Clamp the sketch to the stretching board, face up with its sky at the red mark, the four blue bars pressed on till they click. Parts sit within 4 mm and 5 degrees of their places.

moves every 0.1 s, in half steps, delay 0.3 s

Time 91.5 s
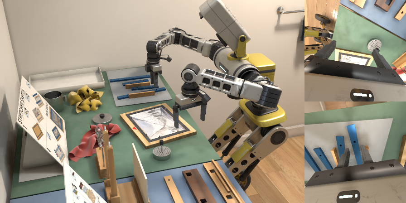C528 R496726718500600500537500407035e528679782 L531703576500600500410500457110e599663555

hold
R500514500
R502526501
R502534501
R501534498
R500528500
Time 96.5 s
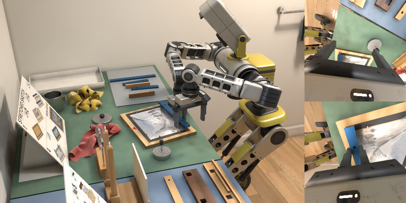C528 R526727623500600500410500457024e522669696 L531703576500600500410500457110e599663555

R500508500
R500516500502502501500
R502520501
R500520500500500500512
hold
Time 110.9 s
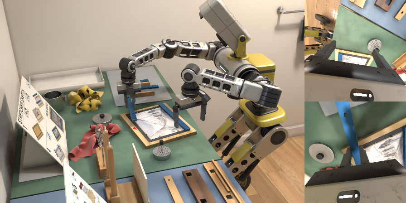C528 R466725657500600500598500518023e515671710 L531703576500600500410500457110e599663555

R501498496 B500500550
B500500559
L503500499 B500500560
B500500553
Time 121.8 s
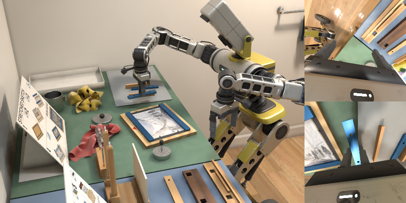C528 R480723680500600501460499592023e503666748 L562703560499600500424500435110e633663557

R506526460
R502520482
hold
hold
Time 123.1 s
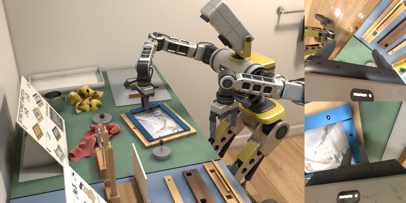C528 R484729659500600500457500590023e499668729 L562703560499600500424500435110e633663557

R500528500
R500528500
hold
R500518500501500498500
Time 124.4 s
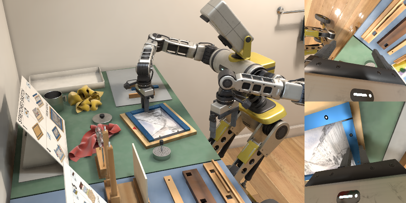C528 R484731659500600500457500590023e499669729 L562703560499600500424500435110e633663557

R500502500
hold
hold
R502498501
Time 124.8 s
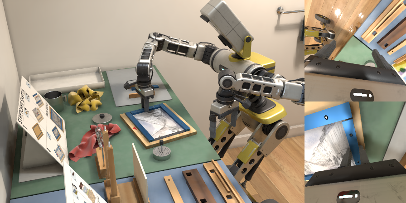C528 R484732659500600500457500590023e499668729 L562702560499600500424500435110e633663557

R502480501
R501462504
R503452522500504500500
R508452543500506500500
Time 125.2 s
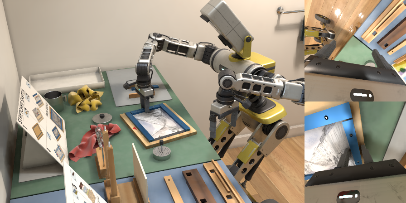C528 R484731659501600500457500590036e499668729 L562703560499600500424500435110e633663557

R511470570500508500500
R515490590502510501500
R517500597502512501500
R517500597500512500500
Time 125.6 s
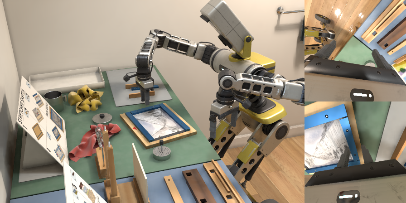C528 R485722664501600500459500591036e501664734 L562703560499600500424500435110e633663557

R516500599500512500500
R518500600501512498500
R519500598501512498500e550524581
R517500597502512501500
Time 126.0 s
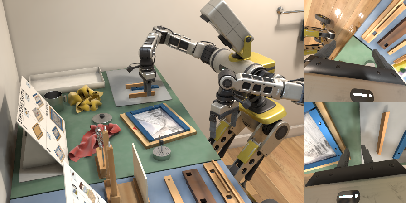C528 R488720684500600500467500594036e506666754 L562703560499600500424500435110e633663557

R517500597502512501500
R515500596501512498500
R514504592501512498500
R513510583503510499500
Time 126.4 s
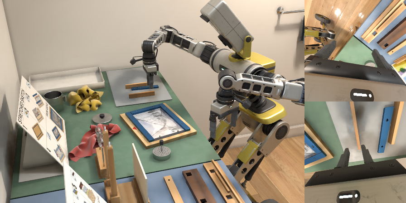C528 R491720706500600500476500597036e516673773 L562703560499600500424500435110e633663557

R510522561502506501500
R505530534502504501500
R502522513
hold
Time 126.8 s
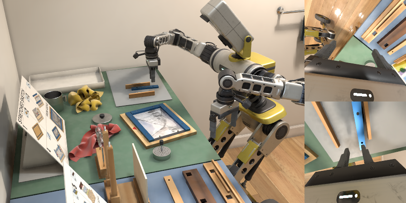C528 R494721726500600500484500599036e529683787 L562703560499600500424500435110e633663557

hold
R500500500
R500502500
R500514500
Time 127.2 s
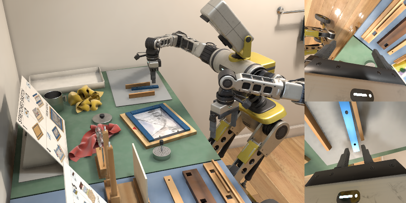C528 R494726731500600500486500599036e533686789 L562703560499600500424500435110e633663557

R500526500
R500532500
R500534500
R500528500
R500518500
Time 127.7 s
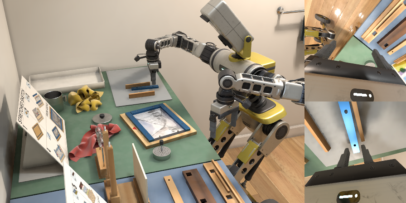C528 R494729731500600501486499599036e533687789 L562703560499600500424500435110e633663557

R500508500
hold
R500500500
R500500500498500499464
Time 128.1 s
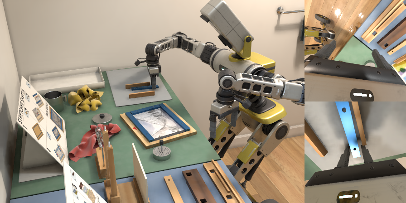C528 R494735731500600501486500599036e534688790 L562703560499600500424500435110e633663557

hold
R500500500500500500500
hold
R500488500
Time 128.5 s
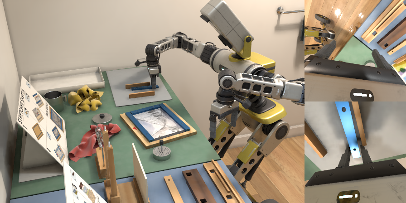C528 R494735731500600500486500599023e534688790 L562703560499600500424500435110e633663557

R500466500
R502448488500498500500
R506442466
R511454438500496500500
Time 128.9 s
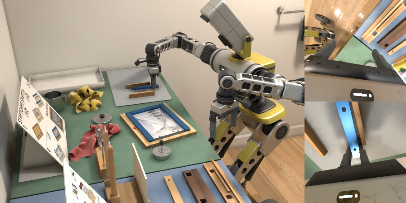C528 R494733731500600500486500599024e534688790 L562703560499600500424500435110e633663557

R517478415500494500500e445452457
R521496399500492500500e437446444
R520498395500492500500e436446435
R522500395498492499500e439452426
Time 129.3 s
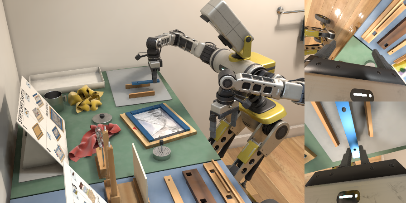C528 R496723721500600500483500599024e528683786 L562703560499600500424500435110e633663557

R520500395498492499500e444454419
R520500395498492499500e449458410
R520500395497494501500e456462404
R520500395497494501500
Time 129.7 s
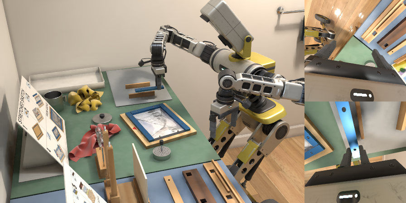C528 R502722698501600501477499597024e515671771 L562703560499600500424500435110e633663557

R520500395498492499500
R520502395498492499500
R521500393497492501500
R521500393499492502500
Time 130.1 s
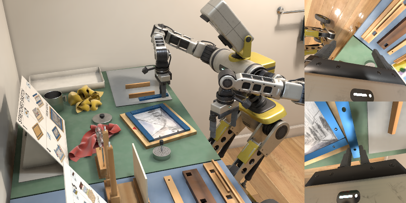C528 R507722675501600501472499596024e505663750 L562702560499600500424500435110e633663557

R520500395500492500500e500492392
R520500397498494499500e509494397
R520498395497494501500
R520498395497492501500
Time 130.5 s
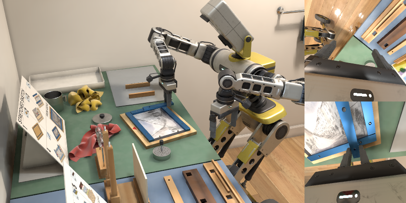C528 R512723652501600501466499594024e502660726 L562703560499600500424500435110e633663557

R518500394497492501500
R517500398497492501500
R518502402499492502500
R514510418
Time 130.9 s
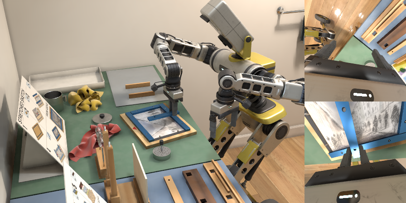C528 R518722630501600501461500592024e505660703 L562703560499600500424500435110e633663557

R509524444497496501500
R502524471
R500512489
R499502497500500500500
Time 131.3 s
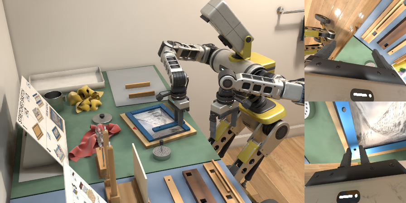C528 R522724610500600501457499590024e514664683 L562703560499600500424500435110e633663557

hold
hold
R497504501500502500500
R496510501
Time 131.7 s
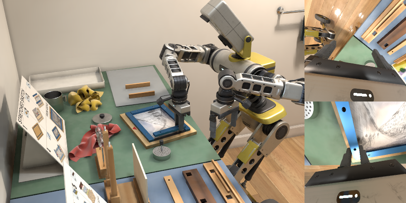C528 R523727608500600500456500590024e516666679 L562703560499600500424500435110e633663557

R496514501500502500500
R498514499
R498514499
R500512500500500500512
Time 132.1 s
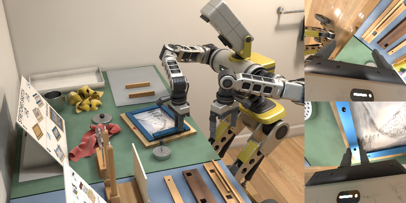C528 R522728608501600500457500590024e516667679 L562703560499600500424500435110e633663557

R500508500
hold
hold
R496500499
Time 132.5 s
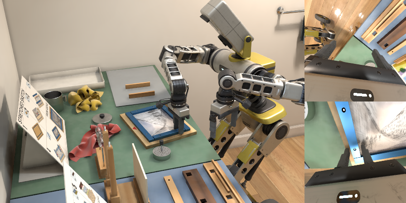C528 R522731608501600500457500590036e515669679 L562703560499600500424500435110e633663557

R477498492
R459500483
R450500478
R452500479
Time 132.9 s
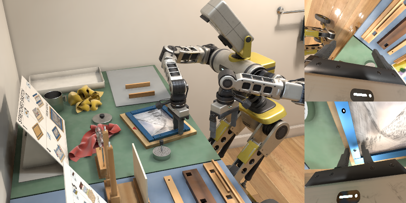C528 R521731607501600500457500590036e515669679 L562703560499600500424500435110e633663557

R470500487
hold
R498500499
R500500500499500502464
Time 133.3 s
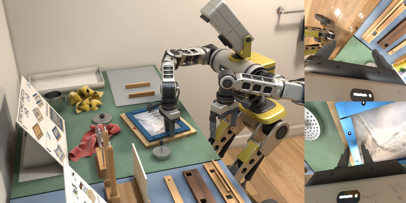C528 R511731603501600500457500591036e518672675 L562703560499600500424500435110e633663557

hold
hold
hold
hold
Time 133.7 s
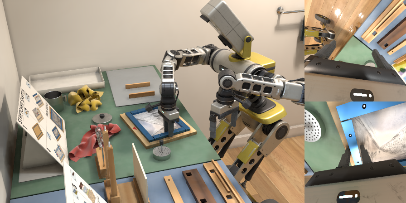C528 R511731603500600500457500590024e519673674 L562703560499600500424500435110e633663557

R500506500
R500514500
R500522500
R500530500
hold
R499526502
R499518502
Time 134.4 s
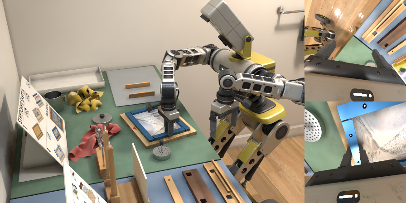C528 R511732603500600499457501590023e518673674 L562702560499600500424500435110e633663557

R499506502
R499498502
R499492502
R499490502
